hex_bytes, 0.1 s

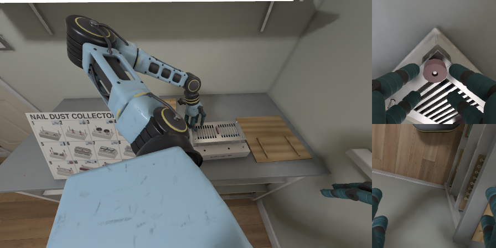R 349 303 8, 0 100 0, -30 0 95, 112, tips 19 -66 131, 19 66 131, -19 66 131, -19 -66 131. L 49 475 409, 15 98 -13, 65 0 76, 32, tips 19 24 131, 19 -24 131, -19 -24 131, -19 24 131. Base. Head 72 49. Camera 577, 0 75 66, 100 0 0

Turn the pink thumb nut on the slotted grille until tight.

8008008008008008000008008008008008008008008008008008008008058357FD77880F547B63800800800800800800800800800800800800800800800800800
